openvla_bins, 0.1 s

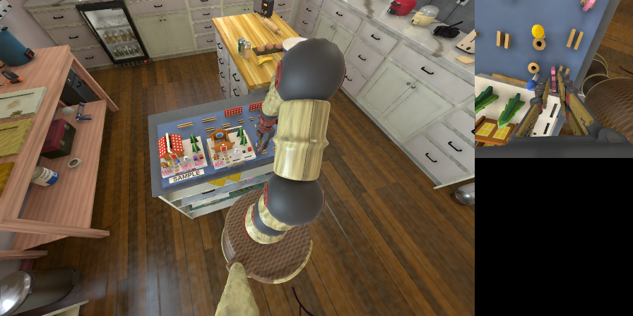R 140 -67 929, 0 50 87, 60 69 -40, 18. Base. Camera 836, 0 -50 -87

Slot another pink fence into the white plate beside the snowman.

128 129 130 128 128 128 0 128 128 128
